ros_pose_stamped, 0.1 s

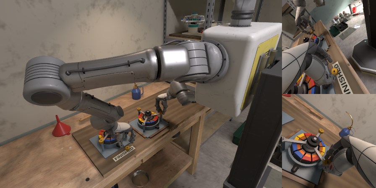R 413 -20 105, 0 1 -100, 100 -8 0, 16, tips 16 33 135, 26 66 135, 6 66 135, -11 47 60. L 382 288 68, 0 -1 -100, 0 100 -1, 39, tips 14 -23 134, 25 -78 135, 7 -78 136, -11 -43 71. Base. Camera -173 654 709, 67 -58 -47, -67 -74 -4
right_pose: {position: {x: 0.4130, y: -0.0197, z: 0.1053}, orientation: {x: -0.734, y: -0.679, z: -0.005, w: 0.005}}
right_gripper: {position: 0.0164}
right_thumb: {thumb_x: 0.0157, thumb_y: 0.0334, thumb_z: 0.1347}
right_index: {index_x: 0.0259, index_y: 0.0657, index_z: 0.1349}
right_middle: {middle_x: 0.0065, middle_y: 0.0664, middle_z: 0.1350}
right_ring: {ring_x: -0.0107, ring_y: 0.0467, ring_z: 0.0602}
left_pose: {position: {x: 0.3817, y: 0.2883, z: 0.0679}, orientation: {x: 0.001, y: 1.000, z: -0.004, w: 0.002}}
left_gripper: {position: 0.0387}
left_thumb: {thumb_x: 0.0141, thumb_y: -0.0232, thumb_z: 0.1340}
left_index: {index_x: 0.0254, index_y: -0.0781, index_z: 0.1355}
left_middle: {middle_x: 0.0066, middle_y: -0.0782, middle_z: 0.1355}
left_ring: {ring_x: -0.0109, ring_y: -0.0433, ring_z: 0.0712}
base: {forward: 0.0000, left: 0.0000, turn_left: 0.000}

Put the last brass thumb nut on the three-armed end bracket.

right_pose: {position: {x: 0.4135, y: -0.0192, z: 0.1053}, orientation: {x: -0.749, y: -0.662, z: -0.002, w: -0.002}}
right_gripper: {position: 0.0017}
right_thumb: {thumb_x: 0.0167, thumb_y: 0.0534, thumb_z: 0.1287}
right_index: {index_x: 0.0243, index_y: 0.0582, index_z: 0.1324}
right_middle: {middle_x: 0.0064, middle_y: 0.0588, middle_z: 0.1313}
right_ring: {ring_x: -0.0107, ring_y: 0.0468, ring_z: 0.0602}
left_pose: {position: {x: 0.3826, y: 0.2882, z: 0.0676}, orientation: {x: 0.001, y: 1.000, z: -0.003, w: 0.002}}
left_gripper: {position: 0.0388}
left_thumb: {thumb_x: 0.0140, thumb_y: -0.0226, thumb_z: 0.1342}
left_index: {index_x: 0.0254, index_y: -0.0780, index_z: 0.1355}
left_middle: {middle_x: 0.0066, middle_y: -0.0780, middle_z: 0.1355}
left_ring: {ring_x: -0.0110, ring_y: -0.0433, ring_z: 0.0713}
base: {forward: 0.0001, left: 0.0000, turn_left: 0.000}
